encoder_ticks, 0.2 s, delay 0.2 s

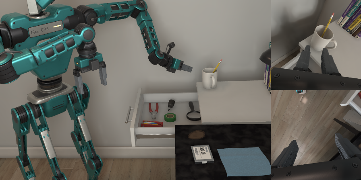R joints 83 13 -76 96 -95 103 -98, 410 5 381, 0 0 -100, 0 100 0, 94. L joints -8 89 -37 107 12 -77 -40, 310 634 228, 20 84 -51, 98 -15 14, 30. Torso joints 207. Camera 1450 -579 911, -72 54 -43, 63 77 -8
2998,2198,1182,3144,966,3219,930,94,1962,3056,1628,3263,2184,1168,1595,30,207

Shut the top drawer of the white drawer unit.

2998,2199,1182,3144,966,3219,930,94,1948,3018,1624,3406,2265,1036,1786,30,207
